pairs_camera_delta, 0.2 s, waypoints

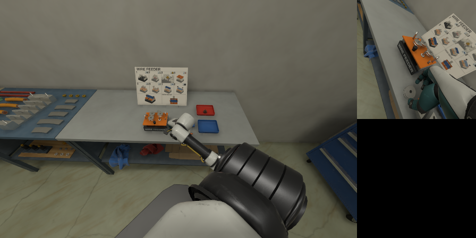R -34 88 775, 0 68 74, -55 -62 57, 27, tips 15 17 124, 15 76 125, 7 43 74, -10 40 66, -21 39 59. Base. Head -43 47. Camera 675, 0 -68 -73

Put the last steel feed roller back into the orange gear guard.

position x=+0 y=+8 z=+8 rotation rx=-0.1 ry=+0.0 rz=+0.0 thumb thumb_x=+0 thumb_y=+0 thumb_z=+0 index index_x=+0 index_y=+0 index_z=+0 middle middle_x=+0 middle_y=+0 middle_z=+0 ring ring_x=+0 ring_y=+0 ring_z=-1 little little_x=+0 little_y=+0 little_z=+0 | base forward=+0 left=+0 turn_left=+0.0
